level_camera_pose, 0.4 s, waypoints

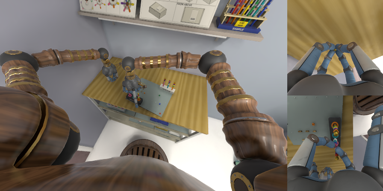R -84 646 444, 0 100 0, -97 0 -25, 9, tips 0 -14 162, 138 0 165, 0 14 162, -136 0 166. L -303 716 648, 0 100 0, 97 0 -22, 8, tips 0 13 177, 14 0 178, 0 -15 178, -14 0 178. Base. Camera 1616, 0 84 54, 100 0 0
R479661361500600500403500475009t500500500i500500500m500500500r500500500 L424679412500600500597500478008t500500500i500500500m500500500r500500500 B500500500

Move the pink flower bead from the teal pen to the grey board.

R479657361500600500403500475005t500501499i501500499m500498499r498500498 L424679412500600500597500478000t499495497i496500498m500506497r504500498
